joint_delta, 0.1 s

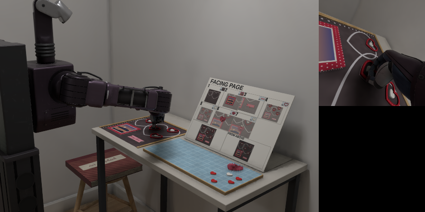R joints 77 20 -95 76 61 -43 31, 594 31 2, 2 1 -100, 80 60 2, 0, tips 14 31 89, 17 40 90, 5 37 54, -8 33 49, -18 33 45. Torso joints 598. Base. Camera -481 -1122 564, 67 69 -27, 72 -69 1

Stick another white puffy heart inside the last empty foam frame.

R520524506537511480503527t498474508i496532508m500500504r500501504l500500503 B500500500
